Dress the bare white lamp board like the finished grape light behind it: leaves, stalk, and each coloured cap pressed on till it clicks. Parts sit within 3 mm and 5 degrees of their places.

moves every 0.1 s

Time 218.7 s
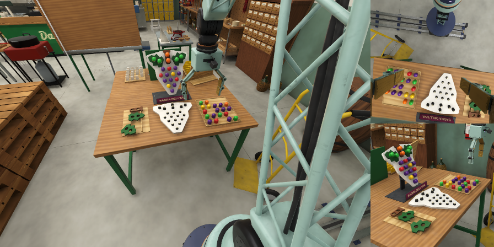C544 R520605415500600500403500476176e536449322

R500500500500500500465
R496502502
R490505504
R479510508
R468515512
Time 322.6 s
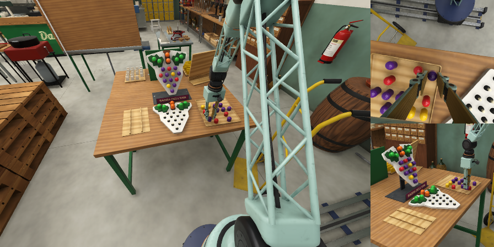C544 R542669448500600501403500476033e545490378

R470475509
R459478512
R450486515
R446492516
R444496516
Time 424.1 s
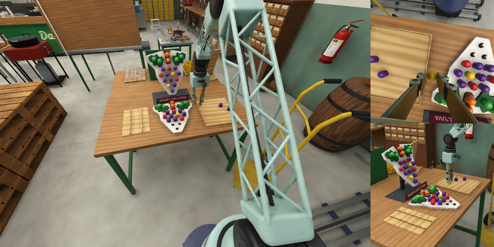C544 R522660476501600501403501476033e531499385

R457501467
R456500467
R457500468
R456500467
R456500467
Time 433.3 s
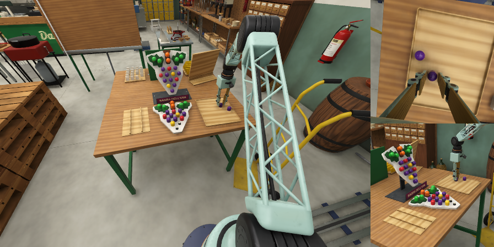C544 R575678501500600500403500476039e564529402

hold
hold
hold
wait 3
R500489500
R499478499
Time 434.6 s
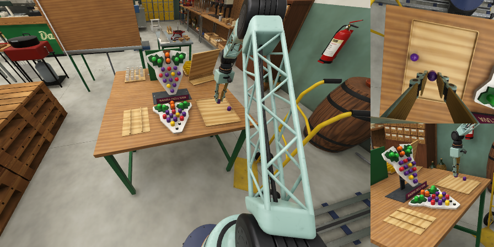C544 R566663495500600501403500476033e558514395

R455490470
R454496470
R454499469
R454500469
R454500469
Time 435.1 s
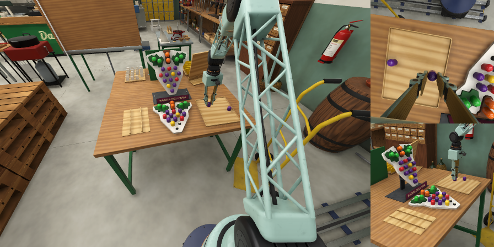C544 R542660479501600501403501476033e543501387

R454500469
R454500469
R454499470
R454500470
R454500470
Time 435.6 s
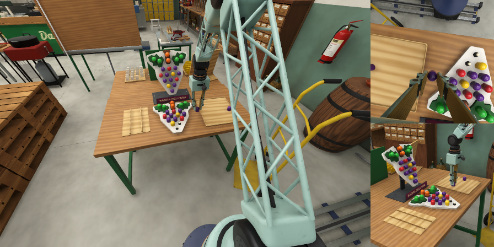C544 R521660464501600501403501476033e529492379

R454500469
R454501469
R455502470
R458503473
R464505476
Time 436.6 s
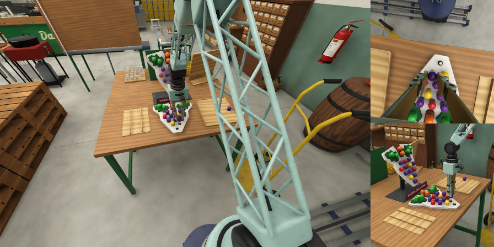C544 R486665441500600500403500476033e509488371

R500504500
hold
hold
R500508500
R500515500
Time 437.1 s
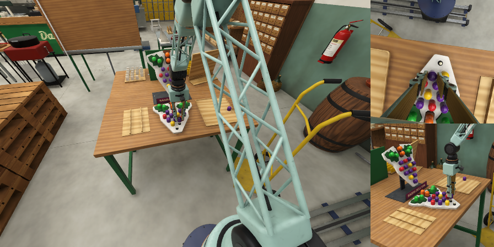C544 R486667441500600500403500476033e509490372

R500520500
R500516500
R500511500
R500506500500500500510
R500501500500500500506
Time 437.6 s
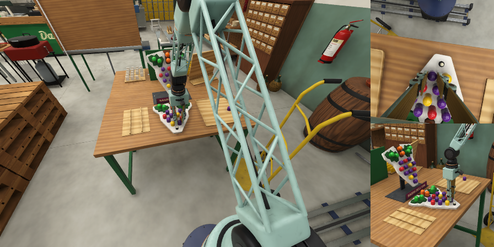C544 R486674441500600500403500476033e508494375

R500500500
hold
hold
hold
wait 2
R500493500
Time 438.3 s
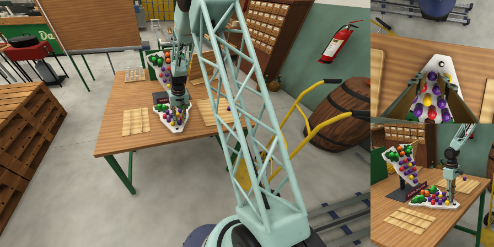C544 R486674441500600500403500476039e508494375

R500486500
R500486500
R500494500
R500499500500500500500
R500499500500500500461
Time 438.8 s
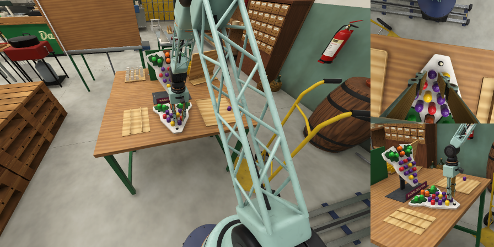C544 R486669441500600500403500476039e508491373

hold
hold
hold
hold
hold
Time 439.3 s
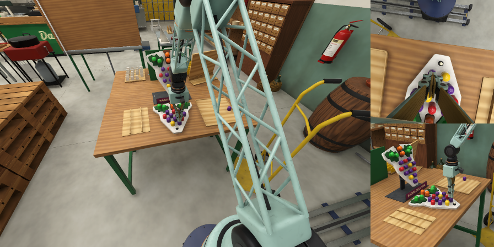C544 R486669441500600500403500476000e508491373

R500501500
R500506500
R500512500
R500514500
R500516500
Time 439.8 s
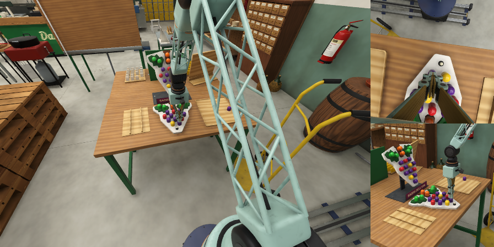C544 R486671442500600500403500476000e508492374

R500517500
hold
hold
R500503500
R501491500500500500534
R507487503
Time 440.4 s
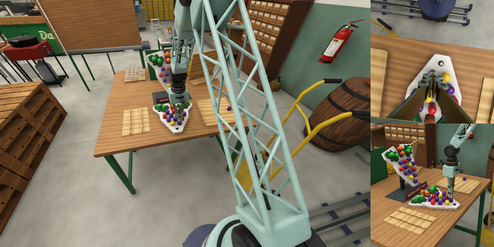C544 R487669441500600500403500476004e509491373

R516487507
R530493514
R541494518
R549496522
R552498524
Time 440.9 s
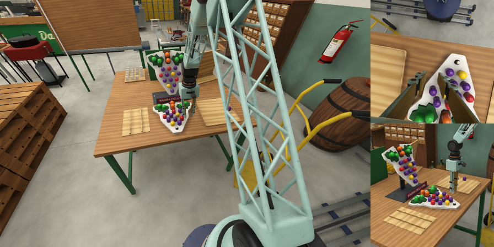C544 R506665450499600500403499476040e520490375

R555499524
R555499525
R554501524
R554501524
R554501524
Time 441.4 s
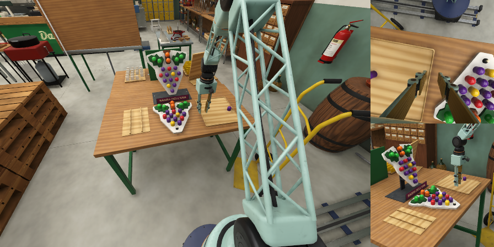C544 R534665463499600499403499476040e538494381

R554500524
R554500524
R554501524
R555500525
R555501525
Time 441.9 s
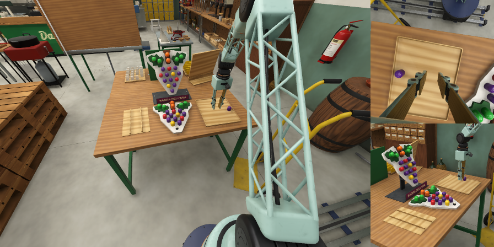C544 R562665476499600499403499476040e555502387

R555502524
R553502523
R548504522
R543506520
R532508515
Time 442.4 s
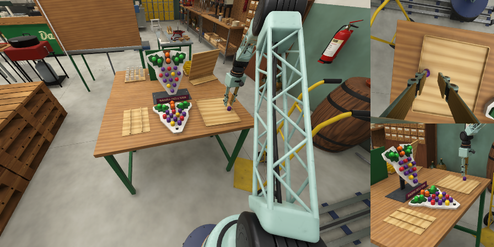C544 R588667487499600499403498476040e570513393

R521509510
R509509504
R503509501
R499507500
R499504500
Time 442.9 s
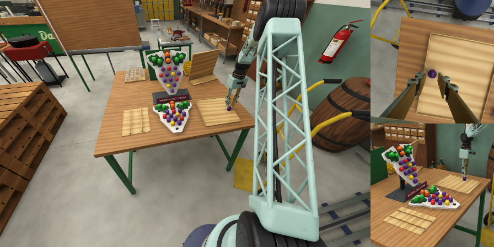C544 R591671489500600500403499476040e573517395

hold
hold
hold
R499506500
R500513500
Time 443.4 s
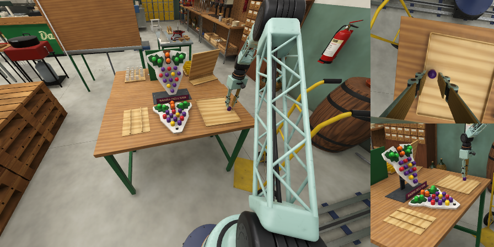C544 R591672489500600500403500476040e573517395

R500516500
R500514501
R500508501
hold
hold
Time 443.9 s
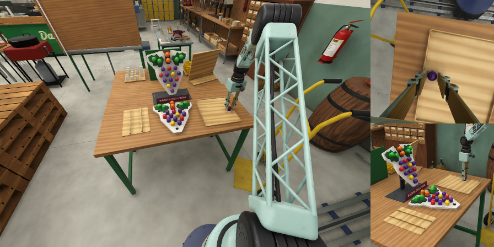C544 R591678489500600500403500476040e574521397

R500500500500500500460
hold
hold
hold
hold
hold
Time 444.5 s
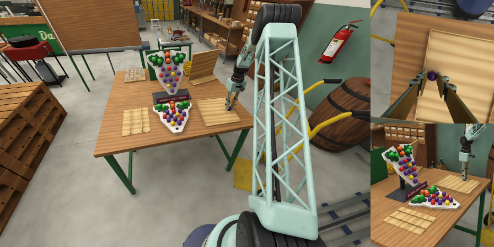C544 R591678489500600500403500476033e574521397

R500489500
R499478499
R493470496
R485472492
R472476485
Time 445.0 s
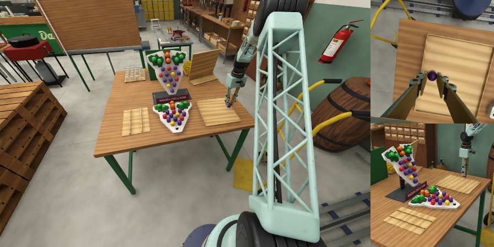C544 R587666486500600501403500476033e571513393

R462478479
R453485475
R450490473
R448496472
R449498472
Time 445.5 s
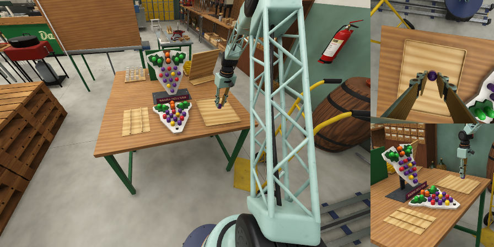C544 R563660473501600501403501476033e557498385

R449500472
R449500473
R448501473
R448500472
R449500472
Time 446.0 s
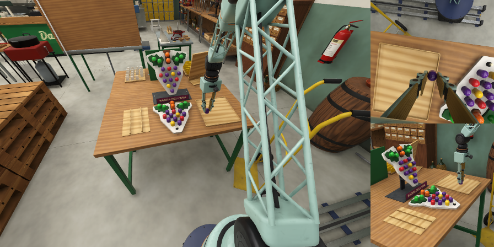C544 R536660458501600501403501476033e541490378

R450500472
R449500473
R448500473
R449500473
R449500472
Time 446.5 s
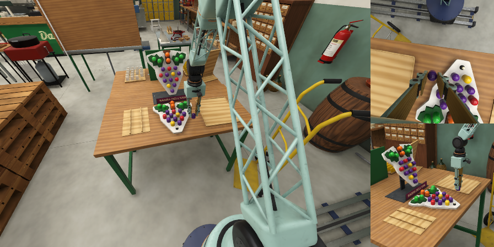C544 R510660444501600501403501476033e525484371

R449501472
R449502473
R453503475
R459505478
R469505484
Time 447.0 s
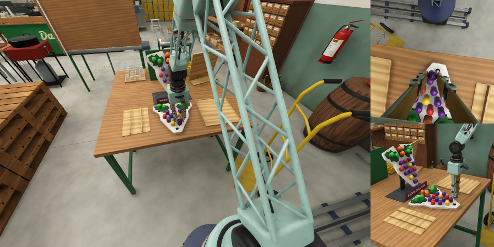C544 R486662431501600501403501476033e509482365

R480507490
R491509495
R498509499
R500506501
R500504500
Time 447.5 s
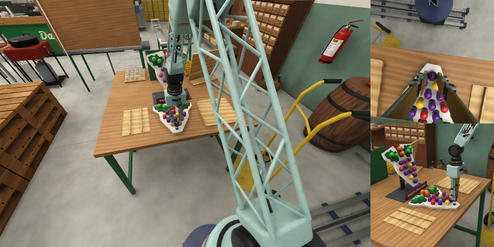C544 R482666429500600500403500476033e506484365

R500502500
hold
hold
R500507500
R501515500
R501520500
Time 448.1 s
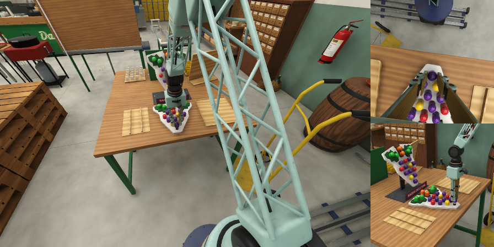C544 R482668429500600500403500476033e505486367

R500517500
R500510500
R500506500501500500510
R500502500501500500506
hold
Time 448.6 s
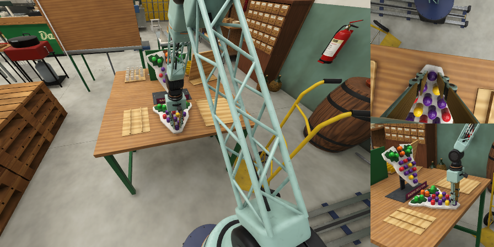C544 R482674429500600500403500476039e504489370

hold
R500499500
hold
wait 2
R500493500
R500486499
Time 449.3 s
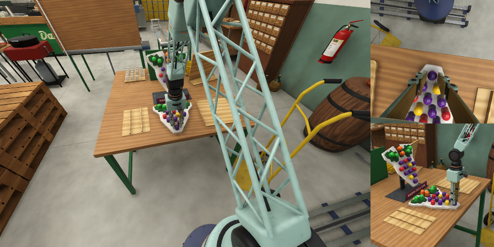C544 R482672429500600501403500476039e504489369

R500486499
R500494500
R500499501
R500499500499500500461
hold
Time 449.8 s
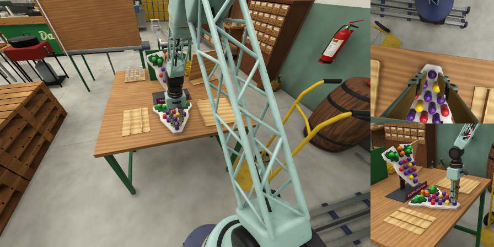C544 R482669429500600500403500476038e505486367

hold
hold
hold
hold
R500501500
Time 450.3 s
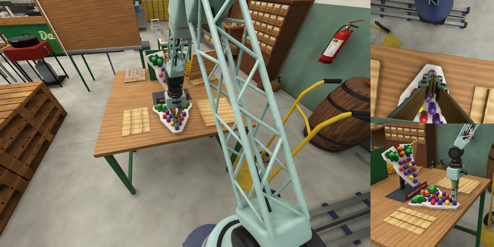C544 R482669429500600500403500476000e505487367

R500506500
R500511500
R500514500
R500516500
R500517500
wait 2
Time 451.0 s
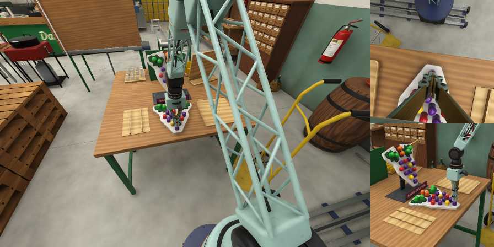C544 R482671429500600500403500476000e504488369

R500503500
R500491500500500500540
R501481501500500500540
R501473502500500500540
R502465503500500500540
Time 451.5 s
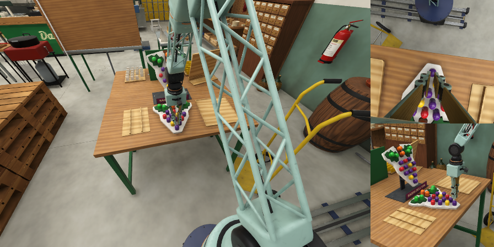C544 R483663429500600500403500476019e506483365

R502454504500500500540
R503448504500500500540
R503452505499500500540
R502464504499500500540
R501476503499500499540
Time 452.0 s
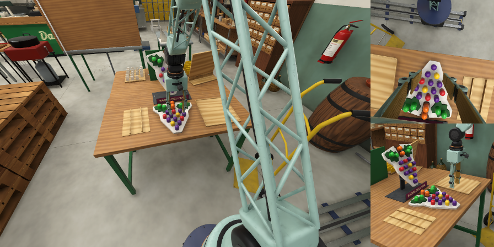C544 R484640431499600501403500476082e512472353

R500489502499500499540
R500497501499500500540
R501501500500500500540
R500501500500500500540
R499500499500500500540
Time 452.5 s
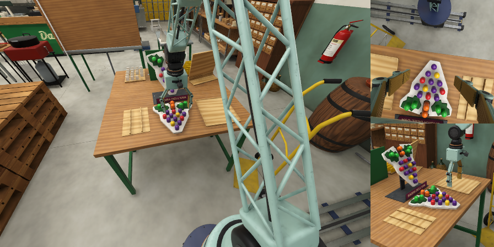C544 R484638431500600500403500476154e512471352

R500500500500500500530
hold
hold
hold
hold
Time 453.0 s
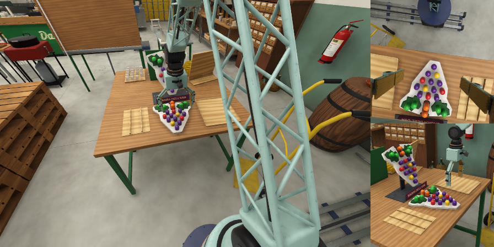C544 R484638432500600500403500476176e512471352

hold
hold
hold
hold
hold
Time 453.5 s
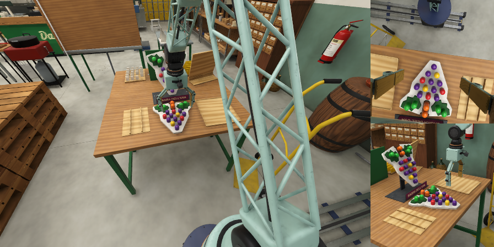C544 R484638432500600500403500476176e512471352

done
